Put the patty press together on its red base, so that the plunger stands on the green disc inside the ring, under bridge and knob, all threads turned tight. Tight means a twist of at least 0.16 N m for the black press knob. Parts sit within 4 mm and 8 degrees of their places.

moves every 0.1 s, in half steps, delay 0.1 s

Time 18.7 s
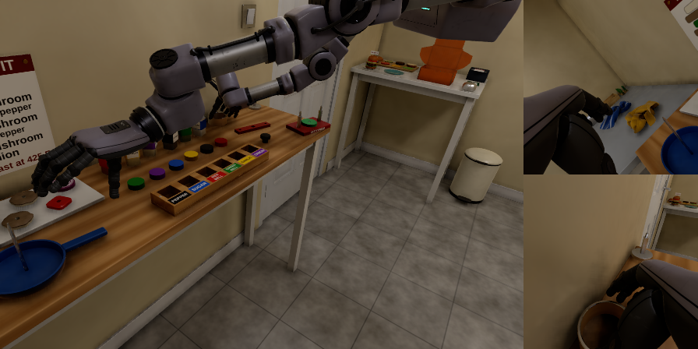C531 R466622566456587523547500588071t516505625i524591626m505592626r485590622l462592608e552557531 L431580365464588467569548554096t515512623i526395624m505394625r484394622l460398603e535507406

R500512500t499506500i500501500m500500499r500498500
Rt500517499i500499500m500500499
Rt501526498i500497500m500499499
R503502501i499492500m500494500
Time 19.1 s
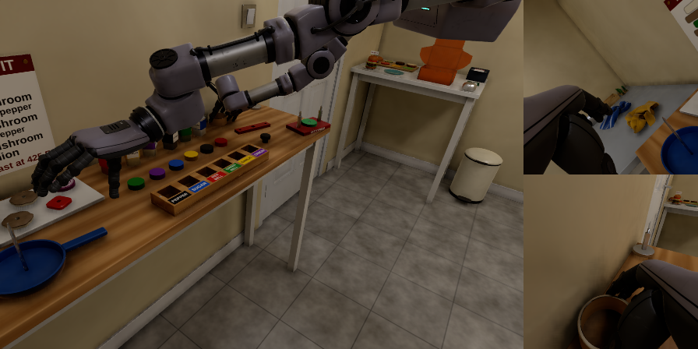C531 R466623566456587523547500588070t515507624i525591626m505592625r486586622l463588609e551556531 L431580365464588467569548554096t515512623i526395624m505394625r484394622l460398603e535507406

Ri499488500m500490500r500499500l500499500
Rm500489500r500498500l500498500
hold
Rm500490500
Rr500497500
hold
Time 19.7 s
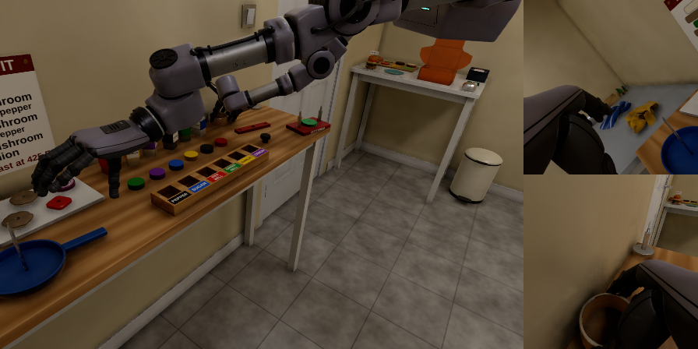C531 R466624566456587523547500588069t515508624i525591625m505592625r486586622l464585609e551556531 L431580365464588467569548554096t515512623i526395624m505394625r484394622l460398603e535507406

R500500500
R503488501
R509474503501498502500
R524464511501490502500
R542460520500482500500
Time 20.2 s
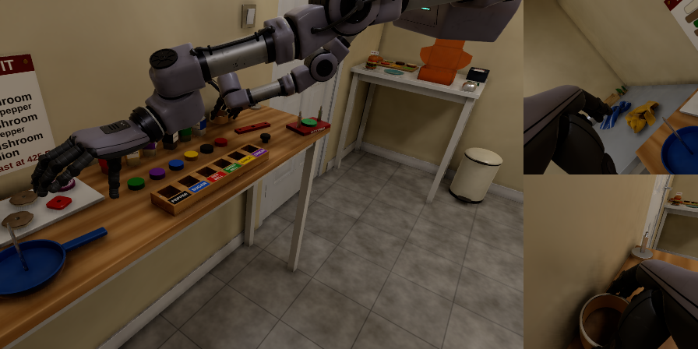C531 R469619566455587522544500590069t515508624i525591625m505592625r486585622l464585609e558561532 L431580365464588467569548554096t515512623i526395624m505394625r484394622l460398603e535507406

R555460526500474500500
R555464526501468502500
R553468523501466502500
R551468524501466502500t502521498
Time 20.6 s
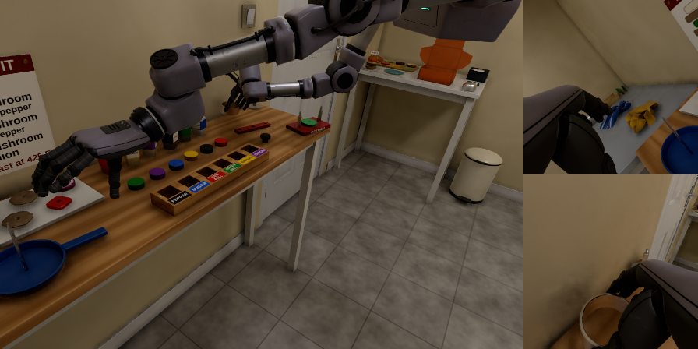C531 R481611572451587511523500597069t515508624i525591625m505592625r486585622l464585609e580570539 L431580365465588467569548554096t515512623i526395624m505394625r484394622l460398603e535507406

R552468525501466502500
R554470527500466500500
R554470524500466500500
R554470524501466502500
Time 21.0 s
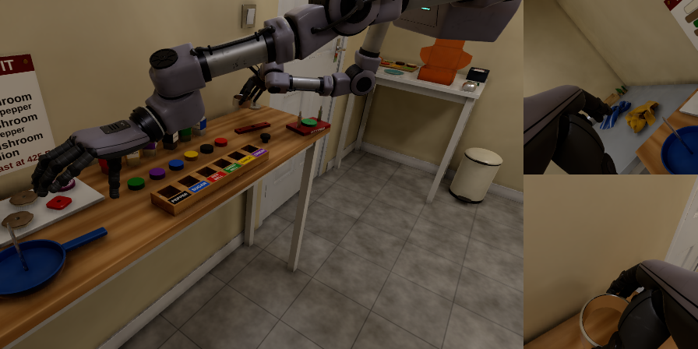C531 R492605577450587498496500600069t515508624i525591625m505592625r486585622l464585609e599571551 L431580365465588467569548554096t515512623i526395624m505394625r484394622l460398603e535507406

R552470525501466502500
R552470525500466500500
R552470525500466500500
R551472524500470500500
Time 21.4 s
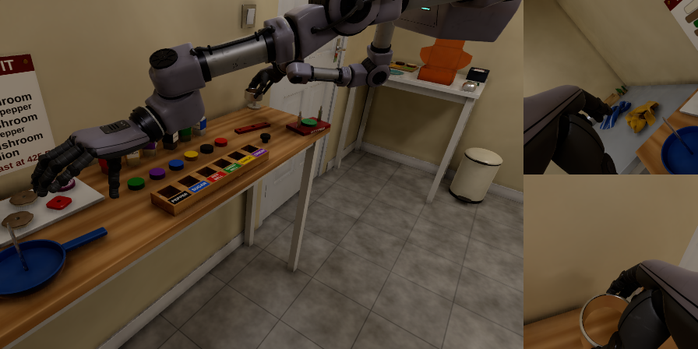C531 R504599582452586485471500596069t515508624i525591625m505592625r486585622l464585609e617564572 L431580365465588467569548554096t515512623i526395624m505394625r484394622l460398603e535507406

R541476519500482500500
R533480514500492500500
R519488507500496500500
Rt503521498
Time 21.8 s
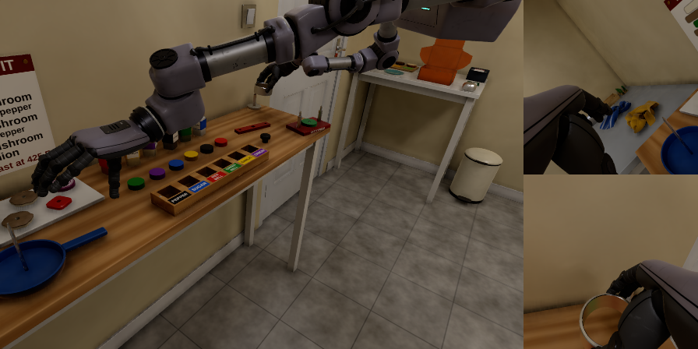C531 R512595585453586481462500592069t515508624i525591625m505592625r486585622l464585609e624554587 L431580365465588467569548554096t515512623i526395624m505394625r484394622l460398603e535507406

hold
hold
B499499501
B493498505
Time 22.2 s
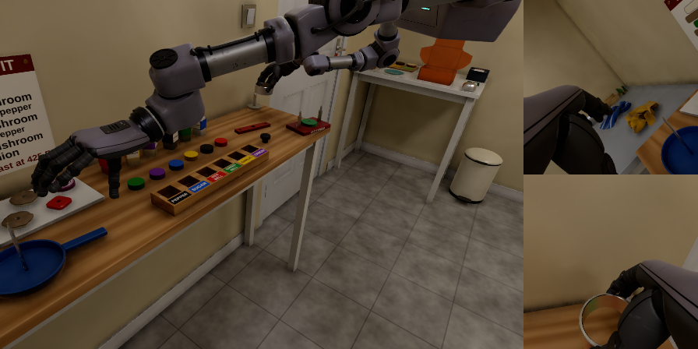C531 R512595584453586481461500592069t516508624i525591625m505592625r486585622l464585609e624554587 L431580365465588467569548554096t515512623i526395624m505394625r484394622l460398603e535507406

B483496512
B471493520
B460489528
B451486535
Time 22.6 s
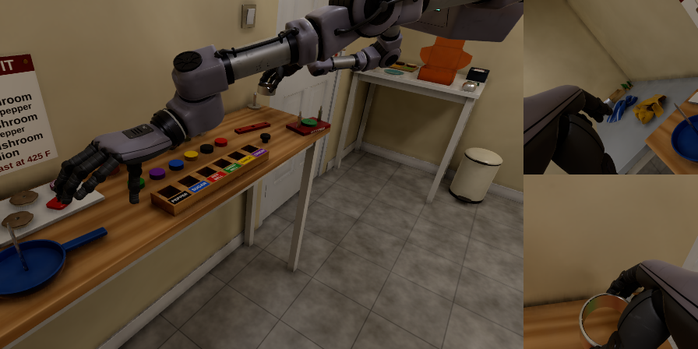C531 R517595583455586478456500590069t516508624i525591625m505592625r486585622l464585609e629554592 L449580359466588465566548558096t515512623i526395624m505394625r484394622l460398603e551507406

B444484540
B441483542
B439482543
B439482543
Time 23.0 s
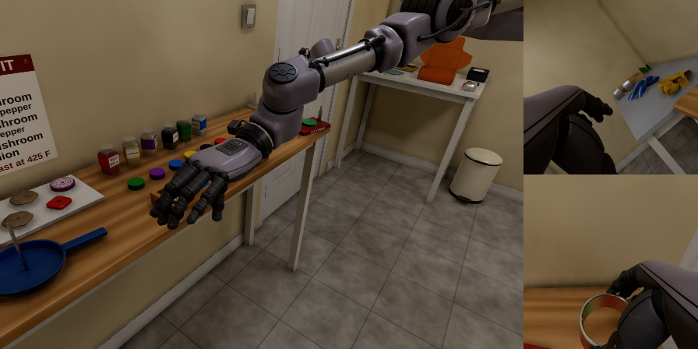C531 R528595581457586474447500585069t516508624i525591625m505592625r486585622l464585609e637554600 L485580351470588462559548565096t515512623i526395624m505394625r484394622l460398603e576507408

B442483542
Rt500521498r500499499 B448485538
B457488531
B468491523
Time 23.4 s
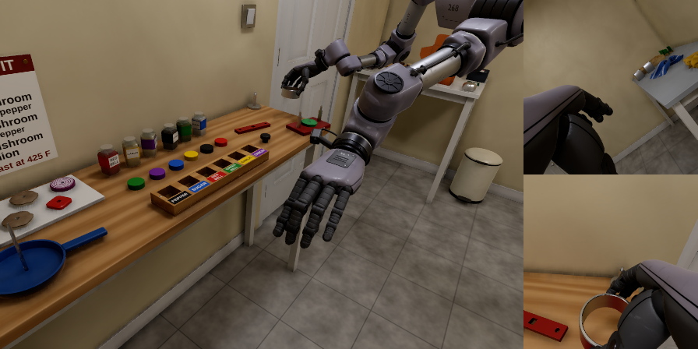C531 R541595580461587468436500577069t515508624i524591625m505592625r486585621l464585609e648554616 L529580347476588458550548572096t515512623i526395624m505394625r484394622l460398603e616507416

B478494516
B489497508
hold
hold
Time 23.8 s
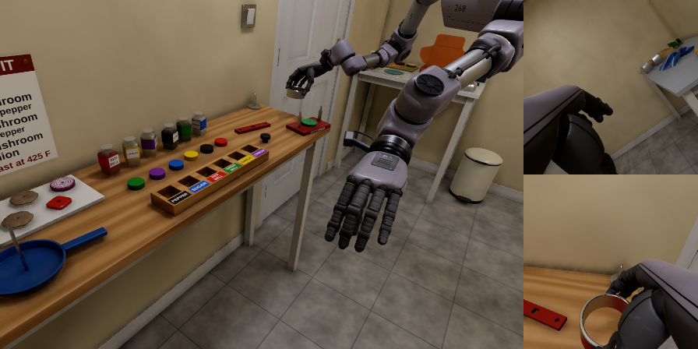C531 R544595581462586467434500575069t515508624i524591625m505592625r486585621l464585609e650554619 L539580347477588458548548574096t515512623i526395624m505394625r484394622l460398603e624507419

hold
hold
hold
hold
R508508495t503521498
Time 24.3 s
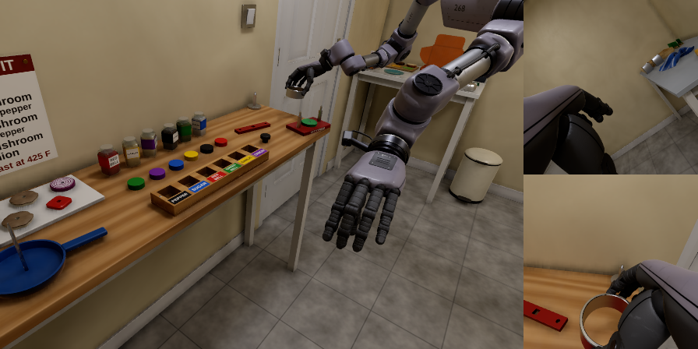C531 R544595580462586467434500575069t515508624i524591625m505592625r486585621l464585609e650554619 L539580347477588458548548574096t515512623i526395624m505394625r484394622l460398603e624507419

R519518485500498500500
R536536472500494500500
R548548464500490500500
R555556459500488500500
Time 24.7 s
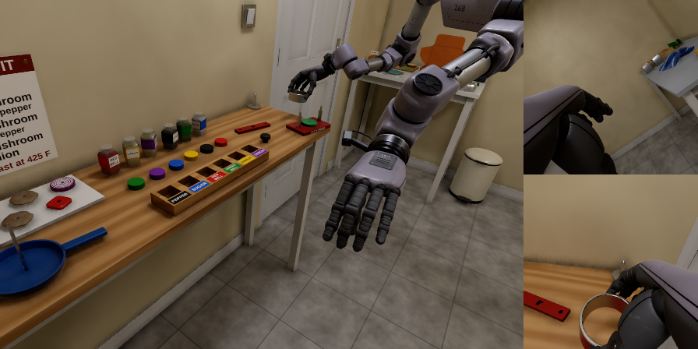C531 R548599577463587466432499574069t516508624i525591625m505592625r486585621l464585609e656557613 L539580347477588458548548574096t515512623i526395624m505394625r484394622l460398603e624507419

R554556462500490500500
R541546471500492500500
R524534482
R510518493
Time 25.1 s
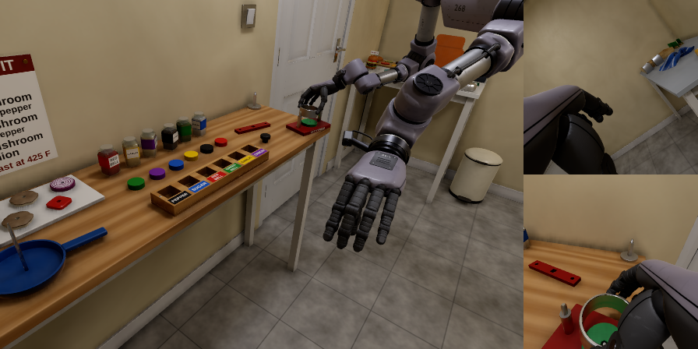C531 R560612569466587464427499568069t516508624i525591625m505592625r486585621l464585609e670561599 L539580346477588458548548574096t515512623i526395624m505394625r484394622l460398603e624507419

hold
R500500500499500498500
R500498500
hold
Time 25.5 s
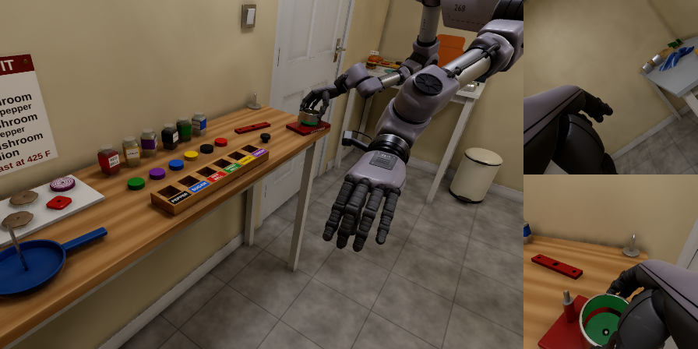C531 R561613568466587463427500568069t516508624i525591625m505592625r486585621l464585609e671561598 L539580347477588458548548574096t515512623i526395624m505394625r484394622l460398603e624507419

R498500501
R497506499505500497500
R496510498507500493500t501521498r500500501
R496514498506500494500
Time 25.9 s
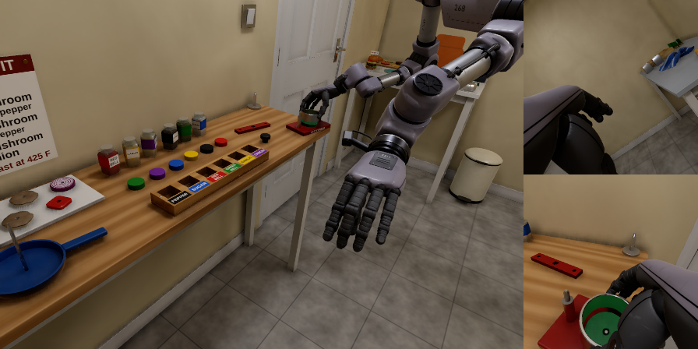C531 R560614568468588465427500568069t516508624i525591625m505592625r486585621l464585609e670562596 L539580347477588458548548574096t515512623i526395624m505394625r484394622l460398603e624507419

R497518499
R500518500t501521498r500498500
R501514502
R501506502
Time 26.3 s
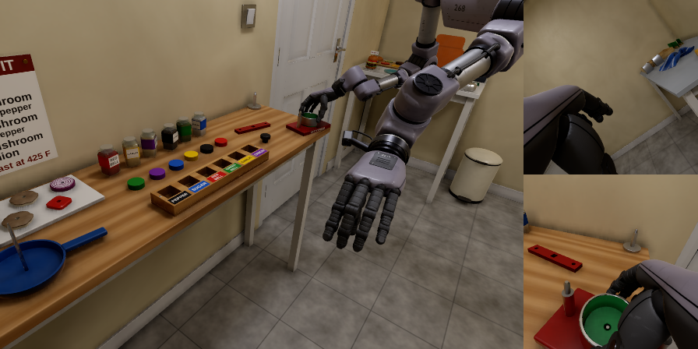C531 R560618568469589467427500568069t516508624i525591625m505592625r486585622l464585609e669563595 L539580347477588458548548574096t515512623i526395624m505394625r484394622l460398603e624507419

hold
hold
R500502500t501511500i500494501m500495500r500499500
Rt501500500i500499500m500499500r500500501
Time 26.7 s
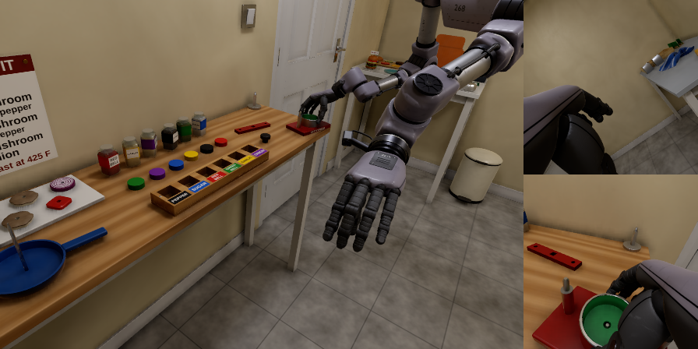C531 R560619568469589467427500568069t515508624i525591625m505592625r486585622l464585609e669563595 L539580347477588458548548574096t515512623i526395624m505394625r484394622l460398603e624507419

R500500500t500499500i500501500m500501500r500501500l500501500
Rm500501500
R500498500t499500500i500501500m500501500r500502499l500502500
R500496500i500501500m500502500r500502500
Rt500496500i500505500m500505500r500505500l499504499
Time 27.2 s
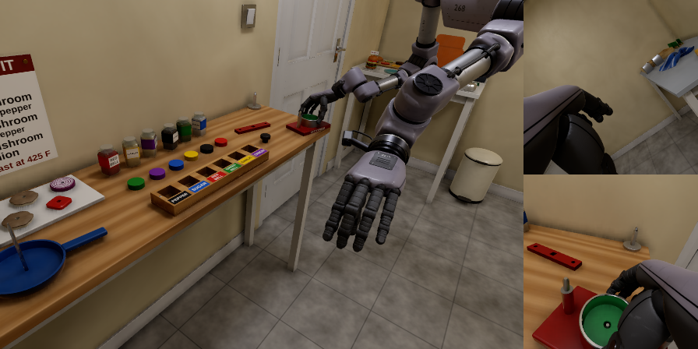C531 R560619568469589467427500568073t515505624i525593626m505594625r486587622l463587609e669563595 L539580347477588458548548574096t515512623i526395624m505394625r484394622l460398603e624507419

R500496500t500489500i501507500m500507500r499510500l498508497
R500484500t500491500m500505500
R500470500i500501500m500501500
R500464500i500498500m500498500
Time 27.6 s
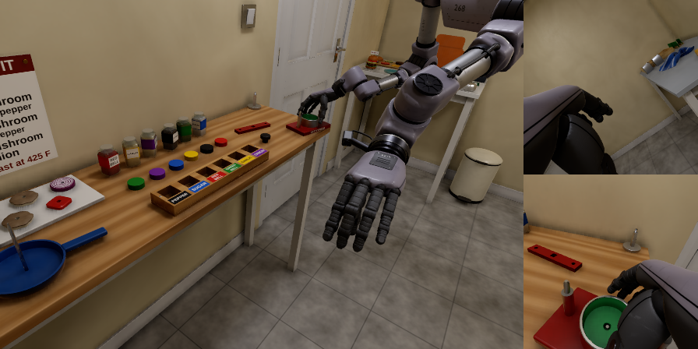C531 R560616568469589467427500568089t515496624i525600625m505600625r485596622l462595606e669563596 L539580347477588458548548574096t515512623i526395624m505394625r484394622l460398603e624507419

R500466500t500501500m500497500
R500480500i500499500
hold
hold
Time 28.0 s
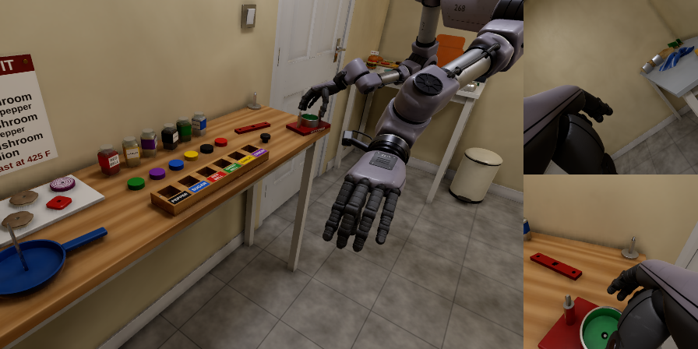C531 R560610568469589467427500568086t515496624i525597626m505597625r485597622l462596606e669562597 L539580347477588458548548574096t515512623i526395624m505394625r484394622l460398603e624507419

hold
hold
hold
R497498499
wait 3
R492494510501502502500t500504500i500497500m500497500r500497500l503488503
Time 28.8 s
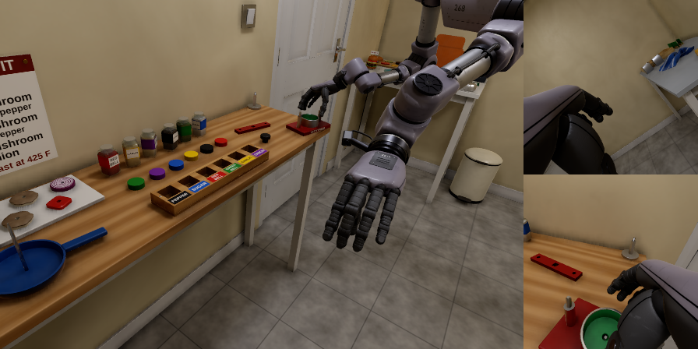C531 R560610568469589467427500568086t515497624i525597626m505597625r485597622l462596606e669562597 L539580347477588458548548574096t515512623i526395624m505394625r484394622l460398603e624507419

R483486521499504503500t500507500i499493500m500493500r501493500l503484503
R470486534497514507500t500510500i499491500m500491500r501490500
R460494545497524509500t500510500i499490500m500490500r501490500l502493501
R457498547496530512500t500511500i499490500m500489500r501490500l501495500
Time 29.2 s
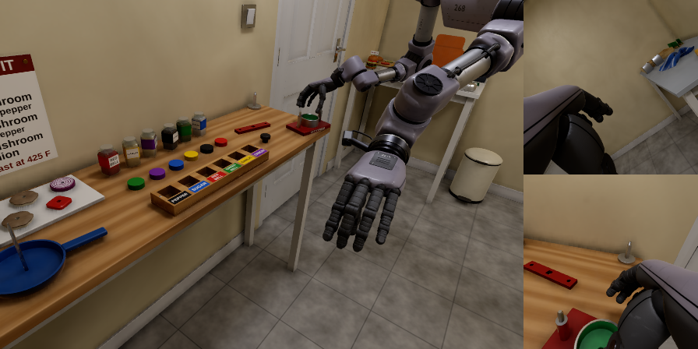C531 R555608573464588468432498573069t515505624i524589626m505589625r486588622l465580609e663561603 L539580347477588458548548574096t515512623i526395624m505394625r484394622l460398603e624507419

R456500550496532512500t500511500i499490500m500489500r501490500
R458502549496532512500t500501500i500499500m500499500r500495500l500501500
R455502548497532514500t500507499i500496499m500498499r500495500l500499500
R455502548497532514500t500501500i500497500m500497500r500498500l500499500
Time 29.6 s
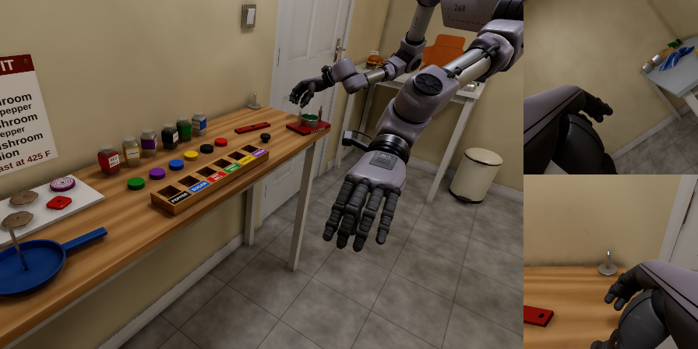C531 R544608585449583476452496587052t515514624i524581626m505581625r486578622l466578609e655562606 L539580347477588458548548574096t515512623i526395624m505394625r484394622l460398603e624507419

R455502548496532512500t500504500i500495500m500495500r500498500
R455500548496532512500t500503500i500499500m500499500
R455500548497532514500t501512498i500495499m500498499
R455500548497534514500t500501500i500499500m500499500
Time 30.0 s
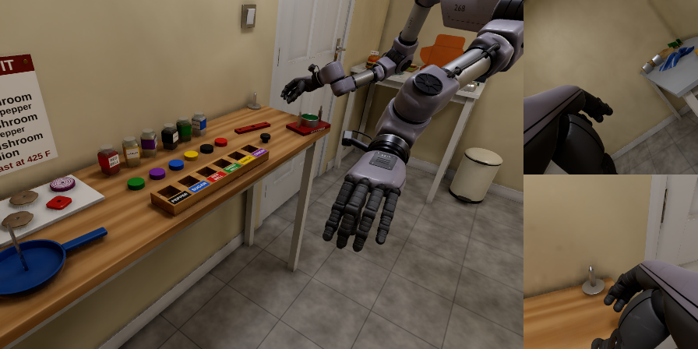C531 R534608596437576487474495597043t515519624i523576625m505577625r487576622l466576609e645563606 L539580347477588458548548574096t515512623i526395624m505394625r484394622l460398603e624507419

R456502546496532512500t500497500
R452502548496532512500t499494501
R454500547496532512500
R455502548496532512500
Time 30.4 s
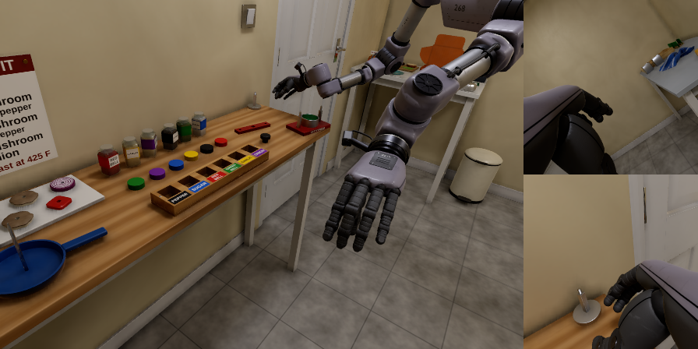C531 R523608607428569501499497600042t515519624i523575625m505576625r487576622l466576609e633564603 L539580347477588458548548574096t515512623i526395624m505394625r484394622l460398603e624507419

R456508546498528511500
R467514534500518507500
R479516523499508503500
R492512513
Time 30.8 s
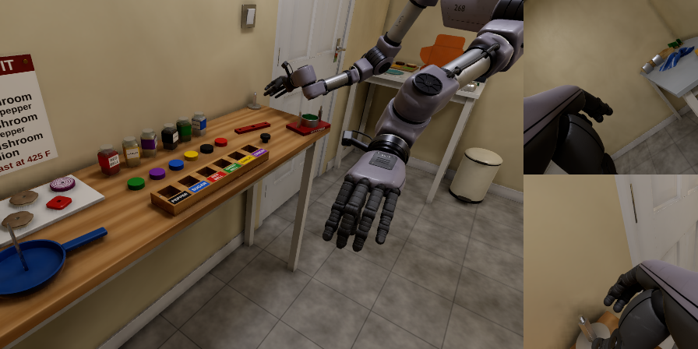C531 R515609615424564512516499599042t515518624i523575625m505576625r487576622l466576609e625564599 L539580347477588458548548574096t515512623i526395624m505394625r484394622l460398603e624507419

hold
hold
hold
R487506502t500502500i500498500m500498500r500498500l500498500
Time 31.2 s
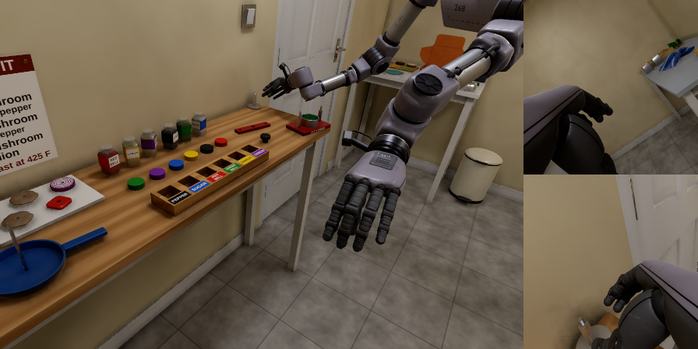C531 R514611617425564513517500599043t515518624i523575625m505576625r487576622l466576609e623564599 L539580347477588458548548574096t515512623i526395624m505394625r484394622l460398603e624507419

R473514503500498500500t500505500i500495500m500495500r500495500l501495500
R461518506t500505500m500495500r500495500l501495500
R459522507500496500500t500505500i500495500m500495500r500495500l501495500
R466518506t500504500i500495500m500495500r500495500l501495500
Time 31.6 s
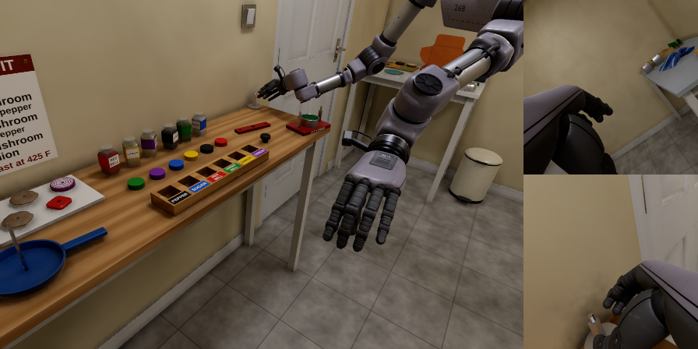C531 R506615618424564512515500599032t515523624i523570625m505570625r487571622l467571609e616563595 L539580347477588458548548574096t515512623i526395624m505394625r484394622l460398603e624507419

R478512503t500504500i500495500m500495500r500495500l501495500
R491506501t500504500i500495500m500495500r500495500l501495500
Rt500504500i500495500m500495500r500495500l501495500
Rt500504500i500495500m500495500r500495500l501495500
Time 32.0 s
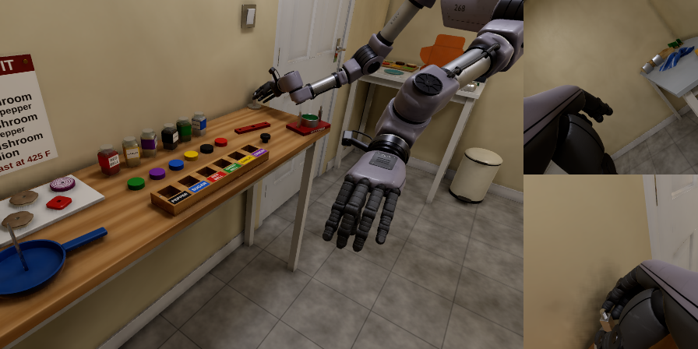C531 R503616619424564511514500599021t515528624i522563625m505564625r488564622l468564609e613563593 L539580347477588458548548574096t515512623i526395624m505394625r484394622l460398603e624507419

Rt500505500i500495500m500495500r500495500l501495500
Rt500505500i500495500m500495500r500494500l501495500
Rt500505500i500495500m500495500r500494500l501495500
Rt500505500i499494500m500495500r501494500l501495500
